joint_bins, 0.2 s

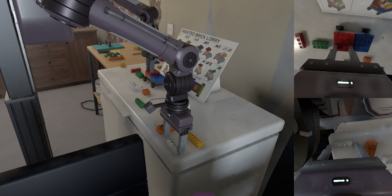R joints 85 92 -113 92 -61 -1 90, 329 -548 35, 0 0 -100, 1 100 0, 76. L joints 92 2 -116 68 -66 11 -23, 522 -6 74, -1 0 -100, -1 -100 0, 38. Torso joints 811. Base. Camera 6 -997 475, 40 79 -46, 89 -45 0

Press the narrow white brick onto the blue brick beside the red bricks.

125 126 126 126 134 129 129 177 130 130 130 132 126 127 130 89 128 128 128 128
